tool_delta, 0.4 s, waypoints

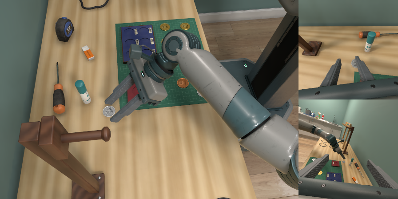R -23 319 738, -17 21 -96, -97 -20 13, 128. L -99 575 301, -67 71 -24, -34 -1 94, 48. Camera 1431, 0 87 50, 100 0 0

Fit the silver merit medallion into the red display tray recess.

R500500500500500500500 L500528507546500455500
